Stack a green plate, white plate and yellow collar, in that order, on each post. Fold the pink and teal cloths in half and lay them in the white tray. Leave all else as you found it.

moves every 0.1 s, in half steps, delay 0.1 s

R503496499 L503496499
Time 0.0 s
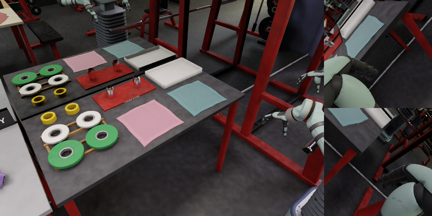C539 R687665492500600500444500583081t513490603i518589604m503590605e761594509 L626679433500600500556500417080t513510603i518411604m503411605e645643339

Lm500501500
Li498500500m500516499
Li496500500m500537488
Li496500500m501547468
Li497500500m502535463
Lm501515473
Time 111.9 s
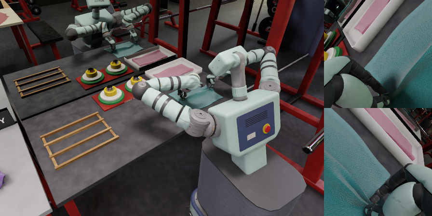C539 R574702553500600500446500584000t513530603i514545603m506538553e657650560 L528702522500600500554500416000t512468603i514456604m505462553e474652469

R493422508 L493422508
R491418512i507469479 L492418510e504472489
R490418513500498500500t505535479e500480494 L490418513e505476491
R491424524502498501500t505536479e497484492 L491424522502498501500e510474502
R489434541504498501500i507469478 L490436537503496503500e515482512
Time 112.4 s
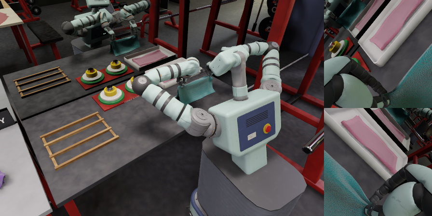C539 R572681556500600500445500583000t513530603i514544604m506538553e657641557 L525681526500600500555500416000t512468603i514456604m505462553e475642465

R485444561507496505500t505537478 L489444556507496505500e518492526
R485460578508496507500i507468477 L490458569509496505500
R482466590510496508500 L489466577509494505500
R482472592510494506500 L488472581510494508500
R483478588510494506500 L489478579512496509500
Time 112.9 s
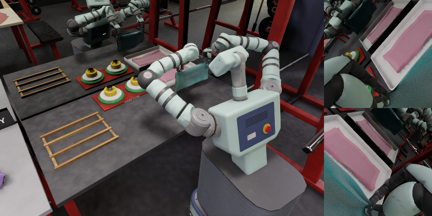C539 R567668577495600506442493581000t513530604i514545604m506538553e657640556 L522668544496600505558507419000t512468603i514456604m505462553e481639472

R484484580510496506500 L489486573510496506500
R488490560509496505500 L492492553509496505500
R492496538 L496496533
R496496516 L499496514504498501500
R499498502504500501500
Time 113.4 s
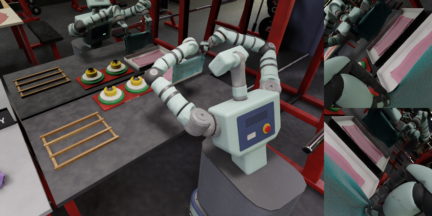C539 R564665594491599511439486578000t514530604i514545604m506538553e654643558 L520665560491599511560514422000t512468603i514456604m505462553e488641482

R500498496 L500498496
hold
hold
hold
hold
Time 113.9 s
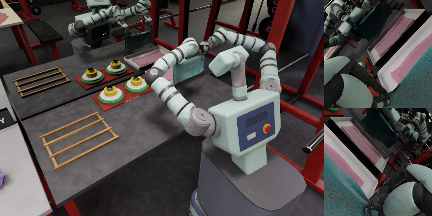C539 R564666594491599512439485578000t514530604i514545604m506538553e654643558 L520665560491599512561515422000t512468603i514456604m505462553e489641482

L499498497
hold
hold
hold
hold
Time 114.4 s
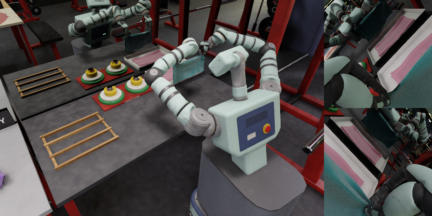C539 R564666594491599512439485578000t514530604i514545604m506538553e654643558 L520666560491599512561515422000t512468603i514456604m505462553e488642482

R489496511503500503500 L490496509506500502500
R477496525507500505500 L478496524509500505500
R460498547512500509500 L460498547513500510500
R447500565516500513500 L445498564518500514500
R439502575520500514500 L439502573518502515500
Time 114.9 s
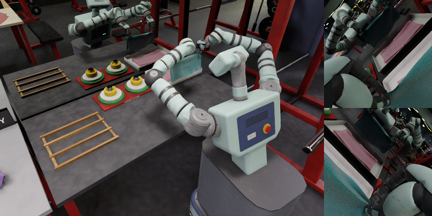C539 R557665603486597518440477577000t514531604i514545604m506538553e649645560 L513665569486597519560524423000t512468603i514456604m505462553e488645484

R438502577520500514500 L439504575518502515500
R442506572516500513500 L442506572516500513500i507532478
R446510567515500512500 L445510569515500510500
R446512567513500511500i508466476 L446512567513500510500t506465479
R448514563512500509500 L448514563513500510500i507532477
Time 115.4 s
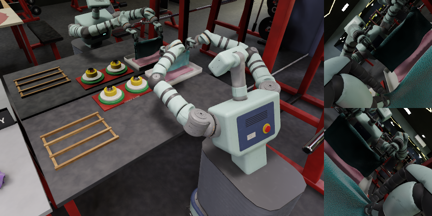C539 R540668624475592531444460573000t513531603i514545604m506538553e633652563 L497668590476592532556540427000t512468603i514456604m505462553e492654490

R456522552510500506500t505536478 L456522552512500507500
R469532535509500505500 L469530535509500505500t506464478
R492540510t505537478 L490540509i507533476
R512548485502500501500 L512548485500500500500
R526550467497500497500 L526550467497500497500e477524487
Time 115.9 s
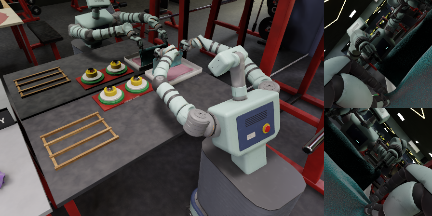C539 R532678635472589536445454570000t513531604i514545605m506538553e619659562 L489677601471588537554547430000t512467603i514456604m505462553e497660495

R534550457495500496500i508465475 L531552458495500496500e474522484
R533550453493500495500 L533552455493500495500e478524485
R533552455491500495500 L533552455492500493500e481526488
R534548457491500495500t505537477 L532550457492500493500e483524489
R534546457493500495500 L534546457493500495500e488522491
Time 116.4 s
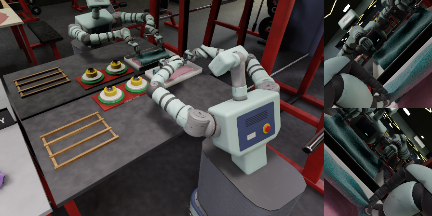C539 R541693623475591532444460572000t513531604i514545605m506538553e634664565 L497692590476591533556541428000t512468604i514456604m505462553e489666490

R530536460493500495500 L530536462493500495500
R526526465492500493500 L526526465491500495500
R518518475 L516518474493500495500
R510508485497500497500 L510506485497500497500
R505502491 L505502491
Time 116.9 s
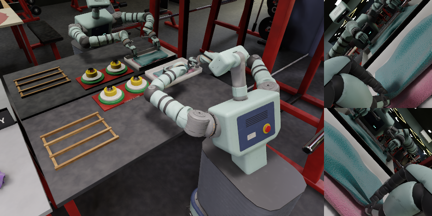C539 R548701615479594527442466574000t513531604i514545605m506538553e642666565 L504701581479594528557535426000t512468604i514456604m505462553e486670488

R501496496498500499500 L501498496498500499500
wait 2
Rt505537478i508466476 Lt506465479i507532477
R501494496t503525488i505477487m500500502 L500494496t504476488i504521487m500500502
R501490496t500499499i500503499m500497504 L500490496t502503499i500495499m500502504
R501488498t500479501i499523501m500499508 L501488498t501523501i499476501m500501508
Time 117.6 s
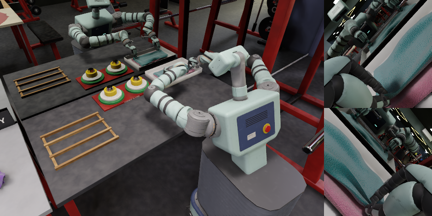C539 R548701614480594526442467575000t513531604i514545605m506538553e643665565 L504701581480594527557534425000t512468604i514456604m505462554e486670488

R501488498t500476500i499527500 L501488498t501526501i498472501
R501488498t499478500i499523500 L501488498t500522501
R501486498t500491499i500509499m500500502 L500486496t500509500i499492500m500500502
R501486498t500498500i500501500 L500486496t500502500i500499500m500500501
R501482496 L501482498t500499500
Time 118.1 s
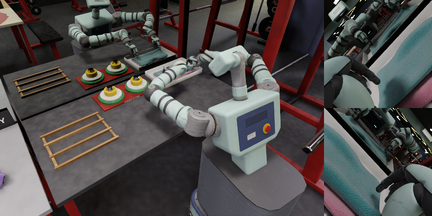C539 R548699615480594526442467575035t513507604i513572605m506536561e643664565 L504699581480594527557534425034t513493605i513428605m505464562e486669488

R501476496 L501476496
R505466491i500499500 L505464491
R510452485 L510452485
R520436471 L522438472
R531428458 L531430458e498458493
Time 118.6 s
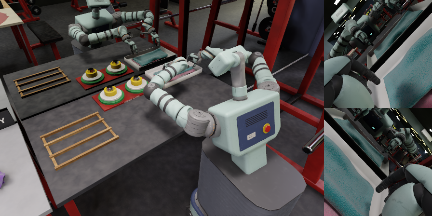C539 R549691613480594526442467575033t513507605i513571605m506536562e644660564 L505691579480594527557534425033t513492605i513429605m505464562e486665487

R537428450 L537426450
R536430452 L538430452
R527446463 L529446464
R516466474 L518466475
R507484488 L507484488
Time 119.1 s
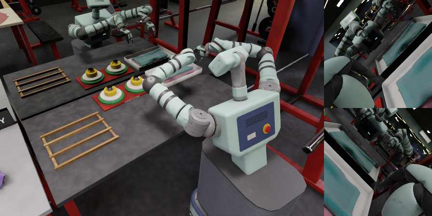C539 R558674602479594527443466575033t513508605i513571605m506536562e654651561 L514674568480594527557534425033t513492605i513429605m505464562e485653485

R501492496
hold
L501496496
hold
hold
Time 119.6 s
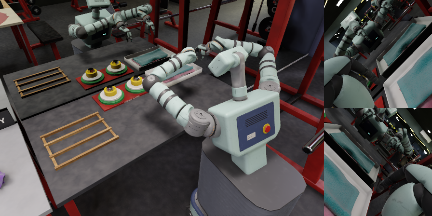C539 R559672601480594526442467575033t513508605i513571605m506536562e655650560 L515672567480594527557534425033t513492605i513429605m505464562e485652484

hold
hold
hold
hold
hold
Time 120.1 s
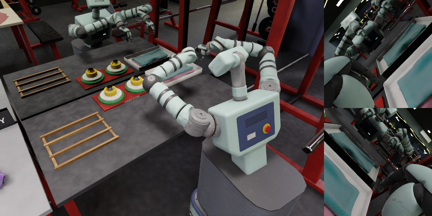C539 R559672601480594526442467575033t513508605i513571605m506536562e655650560 L515672567480594527557534425033t513492605i513429605m505464562e485652484

hold
hold
hold
hold
hold
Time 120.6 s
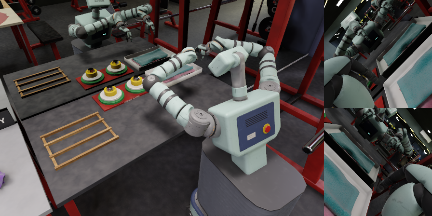C539 R559672601480594526442467575033t513508605i513571605m506536562e655650560 L515672567480594527557534425033t513492605i513429605m505464562e485652484

done
